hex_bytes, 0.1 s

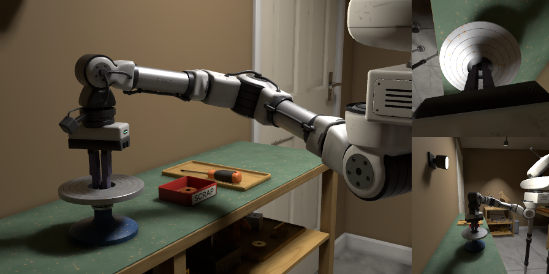R -212 296 967, 0 100 0, -97 0 23, 10. Base. Camera 405, 0 21 98, 100 1 0

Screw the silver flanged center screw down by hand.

8068067FF8058027F0EFE800800800
